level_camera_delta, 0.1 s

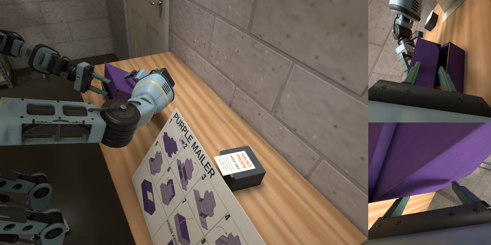R -168 574 861, -56 54 63, -69 -72 1, 107. L -285 552 801, 93 28 -24, -32 93 -17, 45. Base. Camera 677, 4 67 74, 100 -6 0

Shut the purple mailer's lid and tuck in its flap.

R496503498500496494499 L497513500491499521499 B500500500
